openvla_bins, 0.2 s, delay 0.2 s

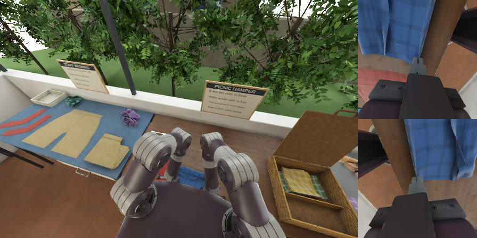R 174 507 789, 0 66 75, 28 -72 64, 2. L -41 456 837, 0 67 75, -28 72 -64, 2. Base. Head 15 48. Camera 962, 0 -67 -74

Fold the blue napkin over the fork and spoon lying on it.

133 104 129 128 128 128 0 133 105 128 128 128 128 15 128 128 128 128 128
